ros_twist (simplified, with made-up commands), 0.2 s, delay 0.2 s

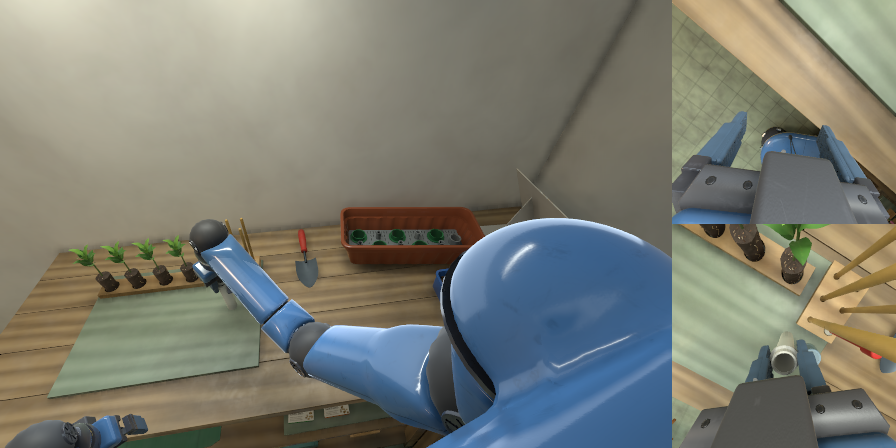R 658 -101 133, 25 5 -97, 17 -98 0, 34. L 466 219 77, 26 0 -97, 0 -100 0, 94. Base. Camera 95 -52 793, 57 -46 -68, -62 -78 0

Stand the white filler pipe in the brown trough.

right_twist: {linear: {x: -0.025, y: -0.097, z: 0.112}, angular: {x: 0.01, y: -0.09, z: -0.15}}
right_gripper: {position: 0.024}
left_twist: {linear: {x: 0.000, y: 0.000, z: 0.000}, angular: {x: 0.00, y: 0.00, z: 0.00}}
left_gripper: {position: 0.094}
cmd_vel: {linear: {x: 0.000, y: 0.000}, angular: {z: 0.00}}
